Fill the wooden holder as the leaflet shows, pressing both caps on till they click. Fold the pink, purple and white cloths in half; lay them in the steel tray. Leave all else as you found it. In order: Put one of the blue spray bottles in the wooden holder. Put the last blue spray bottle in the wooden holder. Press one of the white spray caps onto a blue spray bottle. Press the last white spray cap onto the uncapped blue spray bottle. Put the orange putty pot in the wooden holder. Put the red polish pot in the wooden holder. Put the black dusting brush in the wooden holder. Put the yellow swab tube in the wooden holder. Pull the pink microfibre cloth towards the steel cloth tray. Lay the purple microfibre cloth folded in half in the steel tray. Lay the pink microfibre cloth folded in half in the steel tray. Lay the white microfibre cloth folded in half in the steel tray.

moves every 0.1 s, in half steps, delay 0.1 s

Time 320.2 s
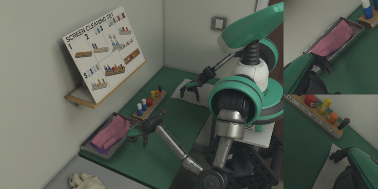C535 R565756592500600500413500550091t515494624i524600626m506599626r490540565l479539559e657673615 L487741485500600501579501439049t515485624i524421626m507421625r490460566l478461559e559720410

hold
hold
hold
R500502500
R500506500
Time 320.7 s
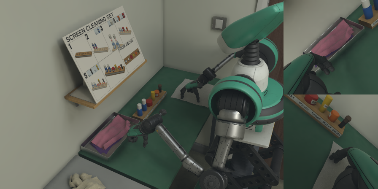C535 R565757593500600500413500550091t515494624i524600626m506599626r490540565l479539559e657673615 L487741485500600501579501439049t515485624i524421626m507421625r490460566l478461559e559720410

R500510500
R500510500
R502510500m500501500
hold
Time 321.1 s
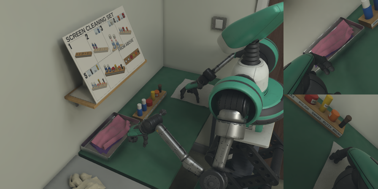C535 R565758593499600500413499550090t515494624i524600626m506599625r490540565l479539559e656674615 L487741484500600501579501439049t515485624i524421626m507421625r490460566l478461559e559720410

Rm501502500
hold
R502506500
Ri499500500m501503501
Rt501499500
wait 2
R497508497
R494508491
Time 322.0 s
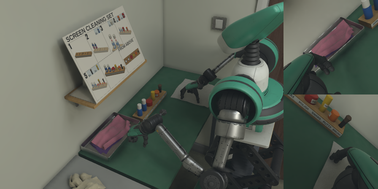C535 R565758593499600501413499550091t515493624i523600626m506599625r490540565l479539559e656674615 L487741484500600501579501439049t515485624i524421626m507421625r490460566l478461559e559720410

R490506482t500501500
R486506475m502504501
R480508468t500501500
R479506464m504503501
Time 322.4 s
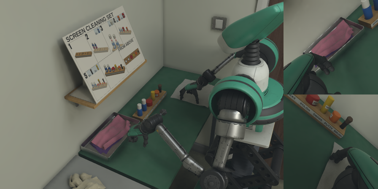C535 R563758590499600501414499551091t515494624i523600626m504601625r490540565l479539559e653677616 L487741485500600500579501439049t515485624i524421626m507421625r490460566l478461559e559720410

R476506460m505502500
R476506458m505500500
R473506457
R473506455m504497501
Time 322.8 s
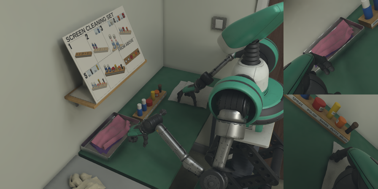C535 R558758583499600501414499551093t515494624i523600626m505604625r490540565l479539559e645682616 L487741485500600500579501439049t515485624i524421626m507421625r490460566l478461559e559720410

R475506455i501499500
R475506455m504496501
R475508457
R476508458i500500499m504495500
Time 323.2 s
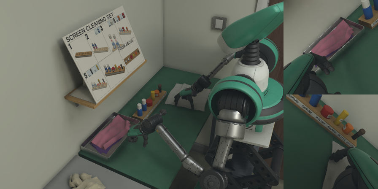C535 R553758575499600501414499551091t515494624i524599626m506603625r490540565l479539559e637688615 L487741485500600500579501439049t515485624i524421626m507421625r490460566l478461559e559720410

R479506462
R481506463m504496501
R485508471i500501500m503496501
R488508476m502497501
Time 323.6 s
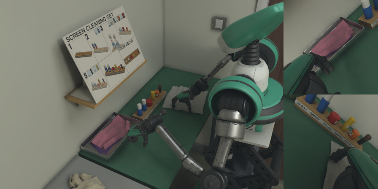C535 R549758569499600501414499551090t515494624i524599625m507600625r490540565l479539559e632691613 L487741485500600500579501439049t515485624i524421626m507421625r490460566l478461559e559720410

R493508481
hold
Rm502498501
hold
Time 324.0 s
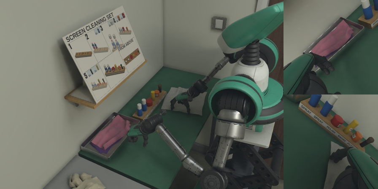C535 R547758566499600501414498551090t515494624i524600625m506599625r490540565l479539559e629693612 L487741485500600501579501439049t515485624i524421626m507421625r490460566l478461559e559720410

Rm502499501
R500498498500498498500t500506500i500493500m500493501
R501498496497496497500t500511500i500487500m500488500
R501494498t500512500i500487500m499488500
R504488499497496497500t500511500i500487500m500488500
R507484503497494497500t500511500i500487500m500488500
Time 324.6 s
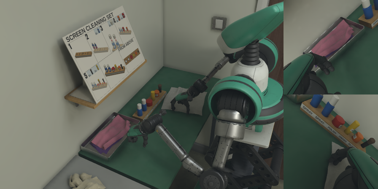C535 R547758565500600500413500550070t515504625i524588625m506589625r490540565l479539559e629693613 L486741484500600501579500439049t515485624i524421626m507421625r490460566l478461559e559720410

R507486504498494499500t500511500i500493500m500488500
R511492504498494499500t500509500i500495500m500495500
R521496503500492498500t500502500i500497500m500496500
R530498503500490500500t500503500
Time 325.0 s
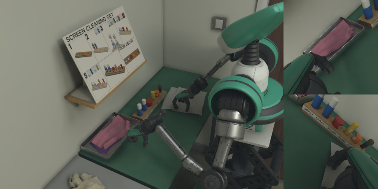C535 R549755566502600499411502546044t515517625i524577625m506576625r490540565l479539559e633689614 L487741485500600501579501439049t515485624i524421626m507421625r490460566l478461559e559720410

R538498503500490500500t500503499m500496499
R539498501500490500500t500501500m500499500
R539498501500490500500t500505500i500497500m500497500
R533500500498492500500t500499500i500500501m500501500
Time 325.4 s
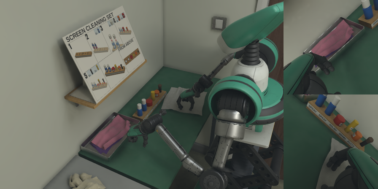C535 R557755566502600499408502539040t515519624i524575625m506574625r490540565l479539559e641686615 L487741485500600501579501439049t515485624i524421626m507421625r490460566l478461559e559720410

R525504500i500501500m500501500
R518508500500498500500t500498500i500501500
R514512499
R510512500
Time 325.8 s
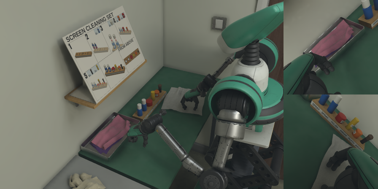C535 R561756567501600499407502536040t515519624i524574625m506574625r490540565l479539559e644684615 L487741485500600501579501439049t515485624i524421626m507421625r490460566l478461559e559720410

R506510501
R504508501
hold
hold
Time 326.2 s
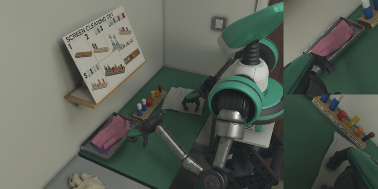C535 R563758566501600499407502536040t515519624i524574625m506574625r490540565l479539559e646685615 L487741485500600501579501439049t515485624i524421626m507421625r490460566l478461559e559720410

hold
R500502500
R500508500
R502512500
R502512500i500501500
hold
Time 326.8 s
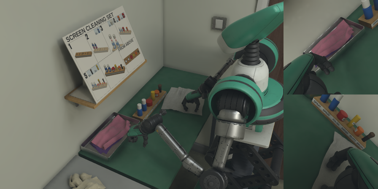C535 R563758566500600499407501536039t515519624i524573625m506573625r490540565l479539559e646685615 L487741484500600501579501439049t515485624i524421626m507421625r490460566l478461559e559720410

R502508500i500502501m500502501
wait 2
Ri500503501
R502508500
Rm500502501
hold
Rm501502501
R501508498i501503500
R498508492i501504500m501503501
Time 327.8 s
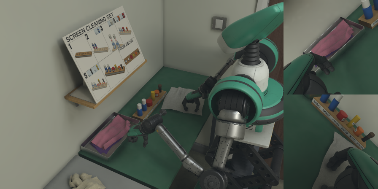C535 R563758566500600499407501536040t515519624i523574626m506574625r490540565l479539559e646685615 L487741484500600501579501439049t515485624i524421626m507421625r490460566l478461559e559720410

R494506483499502496500
R490506476500504498500
R487506470500504498500
R483506465498504499500
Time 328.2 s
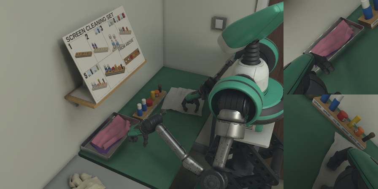C535 R562758565501600500408501538041t515519624i523575625m506574625r490540565l479539559e643687614 L487741485500600500579501439049t515485624i524421626m507421625r490460566l478461559e559720410

R483506461498504499500
R482506459500504498500i501502501
R482506459500504498500
R482506459500504498500i501501501
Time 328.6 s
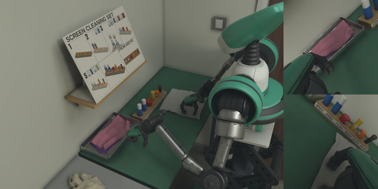C535 R558758557500600500409500542042t515519624i523576625m506575625r490540565l479539559e634695612 L487741485500600500579501439049t515485624i524421626m507421625r490460566l478461559e559720410

R484506459497504497500
R484506461497504497500i502501500
R485506464500504498500i502500500
R486506466500504498500m500501500
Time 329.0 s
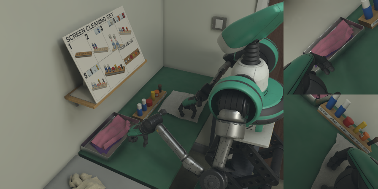C535 R555758551501600500411501546042t515519624i523576626m506576626r490540565l479539559e628700609 L487741485500600500579501439049t515485624i524421626m507421625r490460566l478461559e559720410

R489506470
R490506476498502499500i502500500m501500500
R494506483m500499500
hold
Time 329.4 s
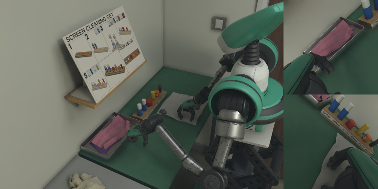C535 R552758546500600500413500549041t515519624i524575625m507576625r490540565l479539559e622704605 L487741485500600500579501439049t515485624i524421626m507421625r490460566l478461559e559720410

Ri501500500
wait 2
R501500496t500494500i501507500m500506500 L504500507t500502500i500498500m500498500
R499494496i501508500m500507500 L510502514
R498486500i501508500m500507500 L515502521500502498500
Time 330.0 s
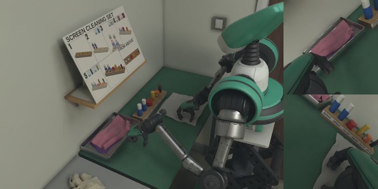C535 R552758545501600500412501548046t515516624i524577625m506578625r490540565l479539559e622704605 L487741485500600500579500439050t515486624i524420626m507420625r490460566l478461559e559721411

R499480504i500503500m500502500 L521502526
R500480508i499499500m500499500 L524502531
R500484510 L527502537498502500500
R500486516500498500500 L532502542
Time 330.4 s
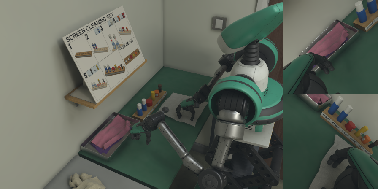C535 R552754546501600500412501548054t515513624i524582625m506582625r490540565l479539559e622703606 L491742491501600500578500438052t515487624i524420626m507419625r490460566l478461559e558722413

R503490522 L535504545500502500500
R505492532500498500500 L541506552
R510494541500496500500 L545506559500502500500
R512494551 L550506564
